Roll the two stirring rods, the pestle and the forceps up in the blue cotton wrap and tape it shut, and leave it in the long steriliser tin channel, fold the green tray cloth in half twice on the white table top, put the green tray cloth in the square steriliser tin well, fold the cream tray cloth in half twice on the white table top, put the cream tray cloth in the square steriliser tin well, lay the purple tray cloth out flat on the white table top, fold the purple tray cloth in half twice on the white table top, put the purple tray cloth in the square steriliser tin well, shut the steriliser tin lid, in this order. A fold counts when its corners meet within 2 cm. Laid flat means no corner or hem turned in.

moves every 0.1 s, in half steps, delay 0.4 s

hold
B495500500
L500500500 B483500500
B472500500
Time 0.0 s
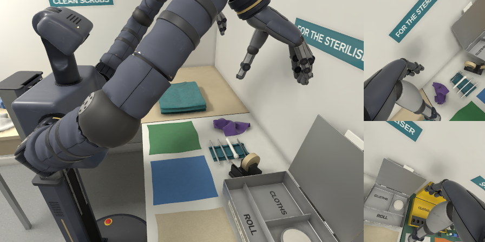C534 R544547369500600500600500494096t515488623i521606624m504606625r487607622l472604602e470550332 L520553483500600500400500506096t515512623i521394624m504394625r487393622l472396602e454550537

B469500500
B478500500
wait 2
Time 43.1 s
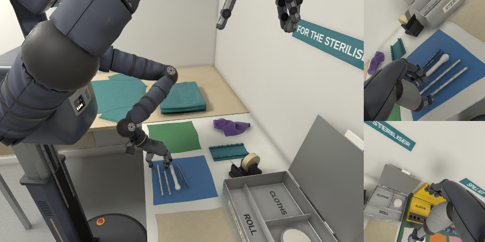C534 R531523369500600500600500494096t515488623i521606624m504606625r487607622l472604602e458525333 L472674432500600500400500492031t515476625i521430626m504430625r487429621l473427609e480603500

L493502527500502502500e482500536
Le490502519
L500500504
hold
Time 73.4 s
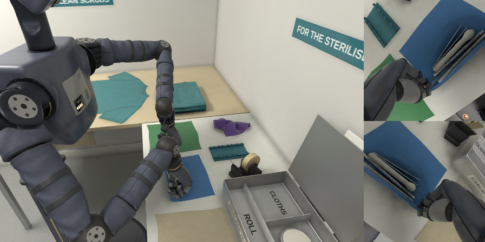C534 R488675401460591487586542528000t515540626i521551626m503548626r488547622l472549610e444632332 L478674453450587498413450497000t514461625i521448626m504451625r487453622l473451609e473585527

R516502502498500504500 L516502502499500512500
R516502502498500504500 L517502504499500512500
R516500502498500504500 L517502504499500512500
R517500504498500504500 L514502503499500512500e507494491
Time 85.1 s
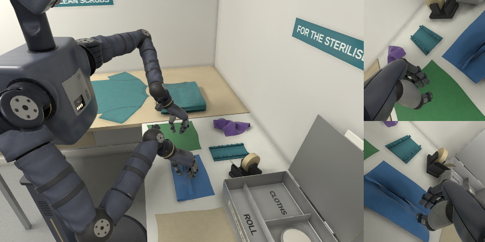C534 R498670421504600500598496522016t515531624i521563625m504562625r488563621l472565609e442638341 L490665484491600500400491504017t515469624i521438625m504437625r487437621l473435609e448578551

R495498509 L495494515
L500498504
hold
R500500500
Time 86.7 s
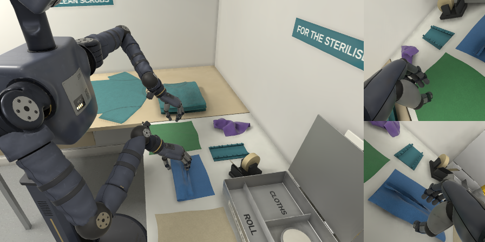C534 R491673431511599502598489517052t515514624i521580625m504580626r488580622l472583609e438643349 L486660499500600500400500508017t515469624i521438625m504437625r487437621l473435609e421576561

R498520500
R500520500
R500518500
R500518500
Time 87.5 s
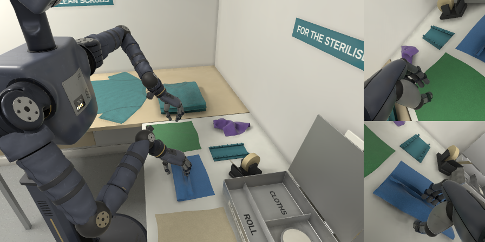C534 R491681431504600501599496517052t515513624i521580625m504580626r488580622l472583609e437644351 L486660499500600500400500508017t515469624i521438625m504437625r487437621l473435609e421576561

hold
hold
Rr499500500
hold
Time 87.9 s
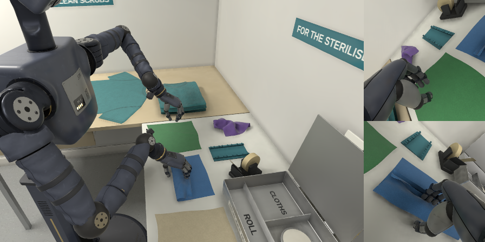C534 R491684431504600501599496517052t515513624i521580625m504581626r488581622l472583609e436645351 L486660499500600500400500508017t515469624i521438625m504437625r487437621l473435609e421576561

Rm500498499
Rt500504500i500497500m500496499r500497500l500497500
Rt500505500i500495500m500495500r500495500l500495500
Ri500495500
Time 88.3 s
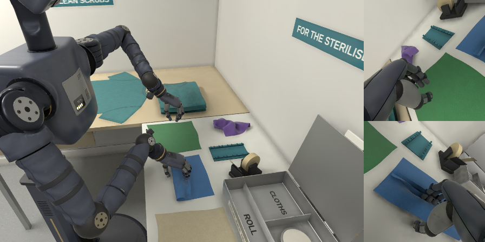C534 R491684431504600501599496517052t515513624i521580625m504581626r487581622l472583609e436645351 L486660499500600500400500508017t515469624i521438625m504437625r487437621l473435609e421576561

Rt500504500i500495500m500495500r500495500l500495500
Rt500504500i500495500m500495500r500495500l500495500
Ri500495500m500495500r500495500l500495500
Rt500504500i500495500m500495500r500495500l500495500
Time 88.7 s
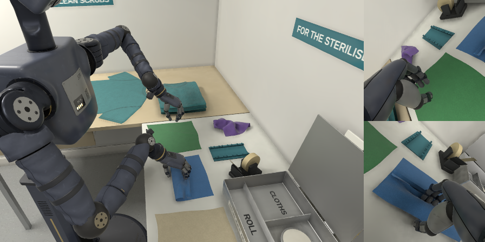C534 R490684431504600501599496517046t515516624i521577625m504578625r487578622l472579609e436645351 L486660499500600500400500508017t515469624i521438625m504437625r487437621l473435609e421576561

Rt500505500i500495500m500494500r501495500l500495500
Rt500505500i500495500m500494500r501495500l500495500
Rt500505500i500495500m500495500r500495500l500495500
Rt500506500i500494500m500494500r500495500l501495500
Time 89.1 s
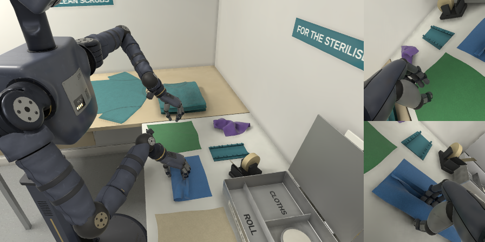C534 R491684431504600501599496517040t515518624i521572625m504574626r487573622l472573609e436645351 L486660499500600500400500508017t515469624i521438625m504437625r487437621l473435609e421576561

Rt500506500i500494500m500494500r500495500l501494500
Rt500506500i500494500m500494500r500495500l500495500
Rt500507500i500494500m500494500r500495500l500495500
Rt500507499i500493499m500494499r500495500l500495500
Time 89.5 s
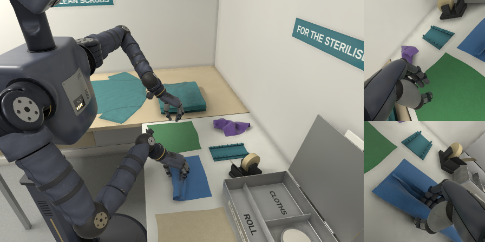C534 R490684431504600501599496517031t515521625i521567626m504567626r488567622l472567609e436645351 L486660499500600500400500508017t515469624i521438625m504437625r487437621l473435609e421576561

Rt500503499i500492499m500493499r500495500l500495500
Ri500492499m500493499r500494500l500495500
Rt501508499i499496499m500498499r500499499
Rt501515497i499494497m500498498r500498499
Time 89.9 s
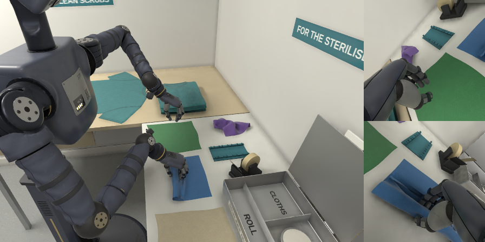C534 R491684431504600501599496517023t515524625i521561626m504562626r488561622l472560609e436645351 L486660499500600500400500508017t515469624i521438625m504437625r487437621l473435609e421576561

Rt501521496i499492497m501497498r500497499l500499500
Rr500499500l500499500
Rt501513497i500494498m500497499
Rt501510498m500497499r500498499
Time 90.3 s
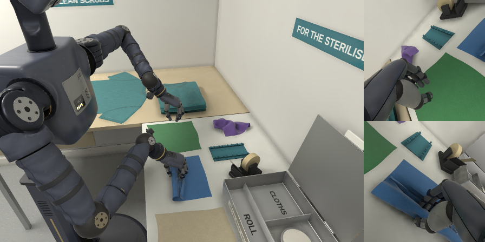C534 R491684431504600501599496517021t515522625i521558626m504558626r487558622l472555609e436645351 L486660499500600500400500508017t515469624i521438625m504437625r487437621l473435609e421576561

Rr500499499l500499500
hold
hold
hold
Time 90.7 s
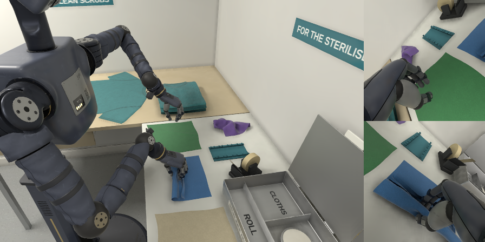C534 R491683431504600501598496517015t514528624i521557626m504559626r487558622l472554609e436645351 L486660499500600500400500508017t515469624i521438625m504437625r487437621l473435609e421576561

hold
hold
R502506498498498504500
R504504500497498508500
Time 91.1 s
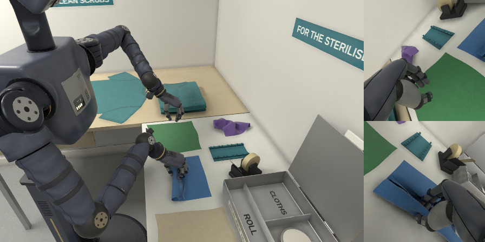C534 R491683431504600501598496517015t514528625i521557625m504559626r487557621l472553609e436645351 L486660499500600500400500508017t515469624i521438625m504437625r487437621l473435609e421576561

R504502500497500510500e517492504
R504500500497500510500
R504498500497498510500
R504496500499498512500t501509498
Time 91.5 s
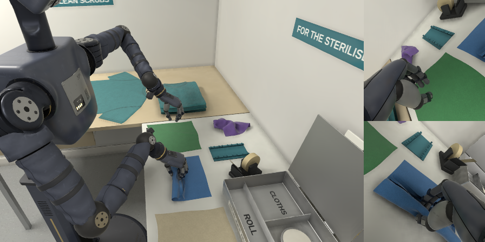C534 R491683431502600500598498518015t515528625i521557625m504559626r487557621l472553609e436644351 L486660499500600500400500508017t515469624i521438625m504437625r487437621l473435609e421576561

R504496502499498512500r500501500
R504494502499498510500i499495499m500497499
R506492501497498510500t501508498i499494499
R506492501497498510500t501509497i499493498m500497499
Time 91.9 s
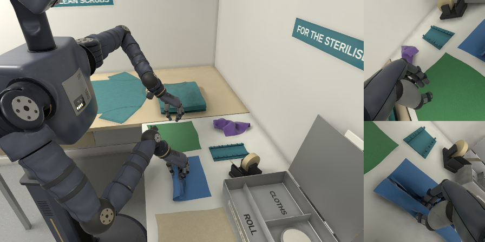C534 R491683431494600498598507518011t515531624i521556625m504558625r487557621l472553609e440643352 L486660499500600500400500508017t515469624i521438625m504437625r487437621l473435609e421576561

R506494501497500512500t501511497i500493498m500497499l500499500
R506496499497500514500t501512497i500492497m500496499
R506494501497498514500
R506494501497498514500t501513496
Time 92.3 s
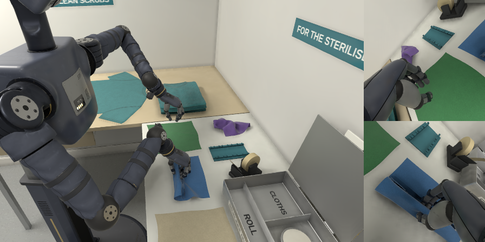C534 R492682431485599497597515520009t515532624i521556626m504557625r487558621l472553609e443642354 L486660499500600500400500508017t515469624i521438625m504437625r487437621l473435609e421576561

R508496501495500515500i499492497m500496498l501499500
R508496501496500517500
R508496503496500517500
R508496501496500517500
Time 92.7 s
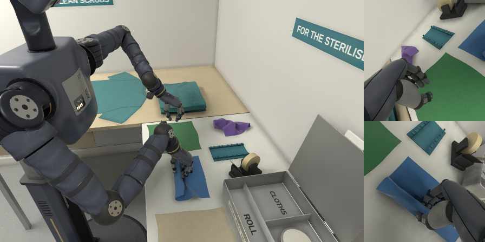C534 R493681432474597495594526520008t515533624i521555626m504556626r487558621l472552609e446640357 L486660499500600500400500508017t515469624i521438625m504437625r487437621l473435609e421576561

R508496501498500516500
R506498501497498514500
R508496501495500515500
R508496501496500517500
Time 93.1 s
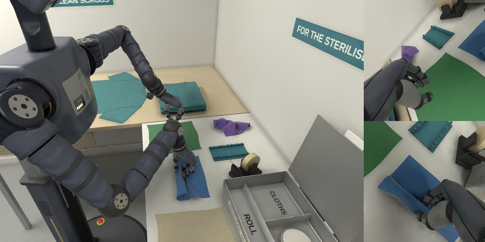C534 R494680432463592492590538519007t515533624i521555626m504556625r487558621l473552609e450638361 L486660499500600500400500508017t515469624i521438625m504437625r487437621l473435609e421576561

R508498501496500517500
R508498501496500517500
R508498501498500516500e522480516
R508496501497498514500e526474513
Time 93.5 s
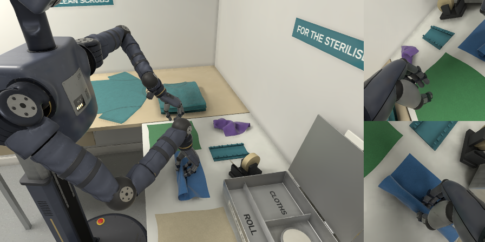C534 R496679432452587489585550518007t515534624i521555626m504556625r487558621l473552609e453635365 L486660498500600500400500508017t515469624i521438625m504437625r487437621l473435609e421576561

R506496501495498515500e524474516
R506498501496500517500
R508498501496500517500e522476520
R508498501496500517500e522472518
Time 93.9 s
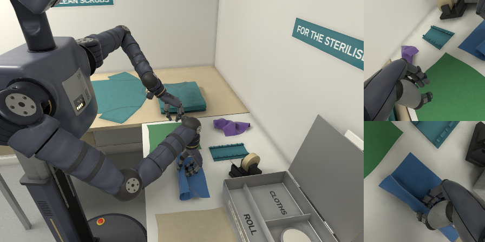C534 R497678432441580487578561517007t515534624i521555626m503556625r487558621l473552609e457632370 L486660499500600500400500508017t515469624i521438625m504437625r487437621l473435609e421576561

R508498501497500514500e520472522
R506498501497500514500e516474522
R504498502497500512500
R504498502497500510500e512480517
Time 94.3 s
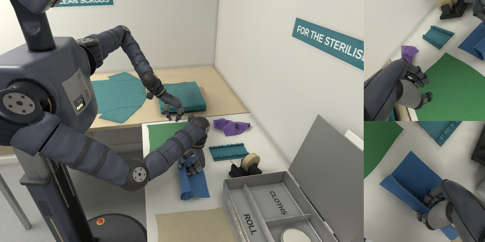C534 R498678432431571484569570515007t515534624i521555625m503556625r487558621l473552609e462626374 L486660499500600500400500508017t515469624i521438625m504437625r487437621l473435609e421576561

hold
R500498500
Rt501512497
hold
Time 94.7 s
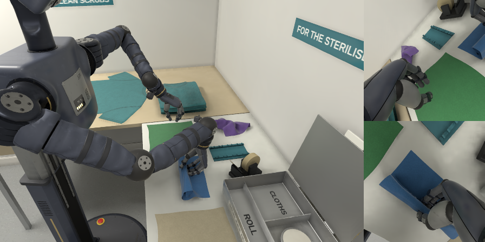C534 R499677433424563483561578514007t515534624i521555625m503556625r487558621l473552609e466621379 L486660499500600500400500508017t515469624i521438625m504437625r487437621l473435609e421576561

hold
Rm501495498
Ri499491497
Rl500499500
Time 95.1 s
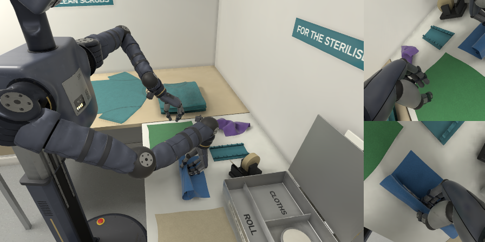C534 R499677433423562483560579514007t515534624i521555625m503556625r487558621l473552609e467619380 L486660499500600500400500508017t515469624i521438625m504437625r487437621l473435609e421576561

hold
hold
hold
hold
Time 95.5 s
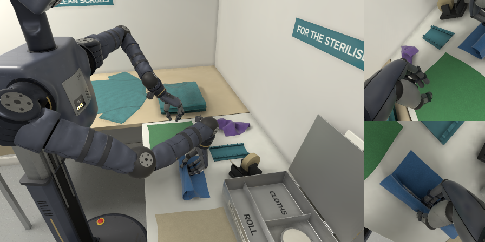C534 R499677433423562483560579514007t515534624i521555626m504556626r487558621l473551609e467619380 L486660499500600500400500508017t515469624i521438625m504437625r487437621l473435609e421576561

R508500501502500498500
R514502503502500496500e508488501
R516502502501500494500e510484501
R514504501501500494500e508488497
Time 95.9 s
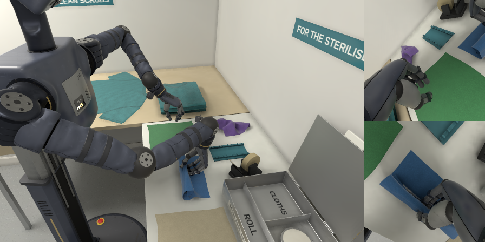C534 R499677433423562483560579514007t515534624i521555626m504556626r487558621l473551610e467619380 L486660499500600500400500508017t515469624i521438625m504437625r487437621l473435609e421576561

R510504501501500494500e506492495
R506504501501500494500e503496492
R504504502501500494500e503498490
R502504500501500494500e501500486
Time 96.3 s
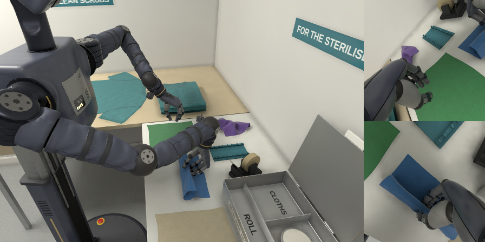C534 R502678433425565483563576514007t515534624i521555626m504556626r487558621l473551610e468617380 L486660499500600500400500508017t515469624i521438625m504437625r487437621l473435609e421576561

R500504500501500494500e503498486
R500506500501500494500e503498486
R500504500501500494500e503498486
R500504500501500494500e503496486
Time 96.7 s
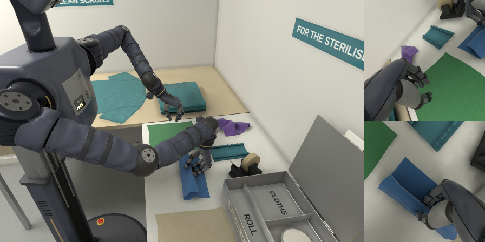C534 R504679434429568484566573515007t515534624i521555626m504556626r487558621l473551610e469616378 L486660499500600500400500508017t515469624i521438625m504437625r487437621l473435609e421576561

R500504498501500494500e503496488
R500504498501500494500e503496488
R500506500501500494500e505496489
R500506500502500496500e505496489
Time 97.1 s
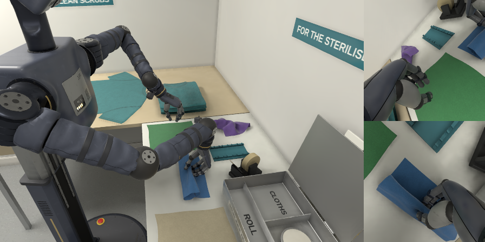C534 R504680434432572484570570516007t515534624i521555626m504556626r487558621l473551610e470616375 L486660499500600500400500508017t515469624i521438625m504437625r487437621l473435609e421576561

R500504500502500496500e501498490
R500502500502500496500
R500502500502500496500
hold
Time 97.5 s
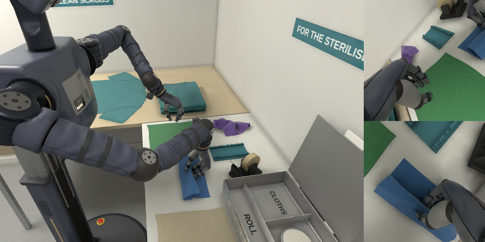C534 R504682434435575485573566517007t515534624i521555626m504556626r487558621l473551610e470615373 L486660499500600500400500508017t515469624i521438625m504437625r487437621l473435609e421576561

hold
hold
R494500499
R490500499
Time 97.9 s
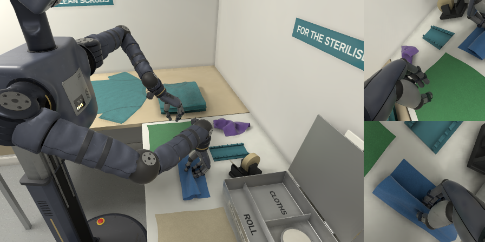C534 R504682434438577486575564517007t515534624i521555626m504556625r487558621l473551610e470615371 L486660499500600500400500508017t515469624i521438625m504437625r487437621l473435609e421576561

R490500497
R490500497
R488500497
R488500499
R490500499
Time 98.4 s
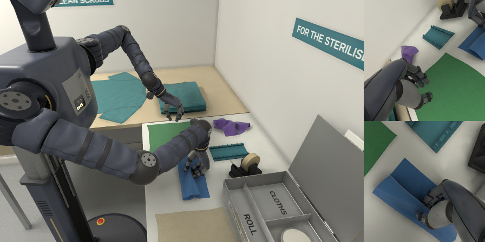C534 R503682434438577486575564517007t515534624i521555626m504556625r487558621l473551610e470615370 L486660499500600500400500508017t515469624i521438625m504437625r487437621l473435609e421576561

R490500497
R490500497
R490500497
hold
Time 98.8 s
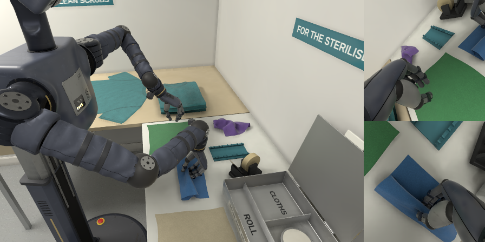C534 R501683433438577486575564517007t515534624i521555626m504556625r487558621l473551610e470616368 L486660499500600500400500508017t515469624i521438625m504437625r487437621l473435609e421576561

hold
R498500500
hold
hold
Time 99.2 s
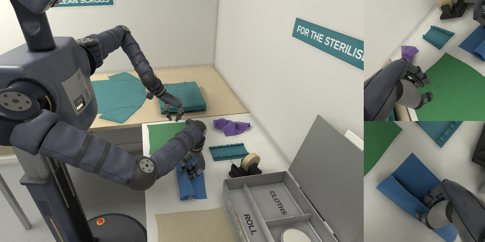C534 R499683433438577486575564517007t515534624i521555626m504556625r487558621l473551610e469617366 L486660499500600500400500508017t515469624i521438625m504437625r487437621l473435609e421576561

hold
hold
hold
hold
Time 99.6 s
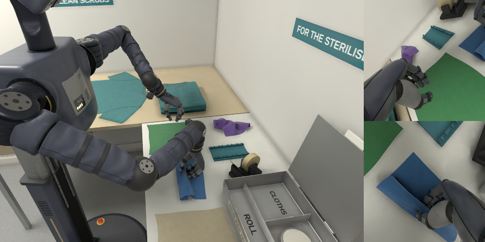C534 R498683433438577486575564517007t515534624i521555626m504556625r487558621l473551610e469617366 L486660499500600500400500508017t515469624i521438625m504437625r487437621l473435609e421576561

hold
R492500499t501513496
R481500496
R477500494
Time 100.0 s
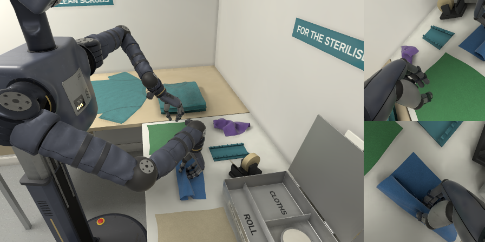C534 R498683433438577486575564517007t515534624i521555626m504556625r487558621l473551610e469617366 L486660499500600500400500508017t515469624i521438625m504437625r487437621l473435609e421576561

R477500494
R478500496
R478500496
R479500496
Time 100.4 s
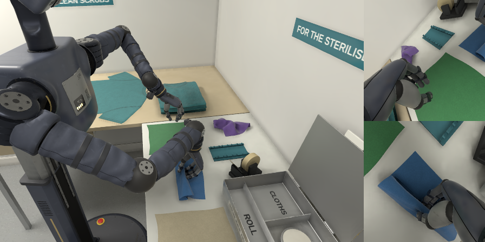C534 R497682432438577486575564517007t515534624i521555626m504556625r487558621l473551610e469618365 L486660499500600500400500508017t515469624i521438625m504437625r487437621l473435609e421576561

R479500496500498500500
R478500496
R477500494
R477500494
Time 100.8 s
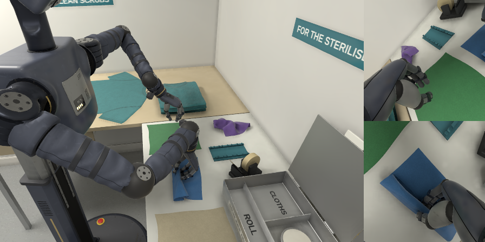C534 R492682431438577486575564517007t515534624i521555626m504556625r487558621l473551610e467619362 L486660499500600500400500508017t515469624i521438625m504437625r487437621l473435609e421576561

R478500496
R478500496
R478500496
R479500496500498502500
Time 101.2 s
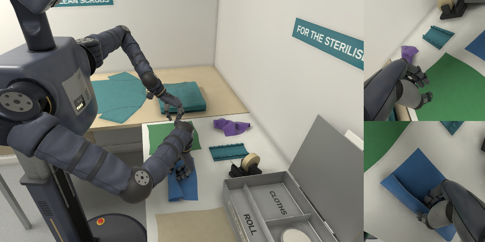C534 R487682431438577485575564518007t515534624i521555626m504556625r487558621l473551610e466621359 L486660499500600500400500508017t515469624i521438625m504437625r487437621l473435609e421576561

R481500496e501498492
hold
hold
hold
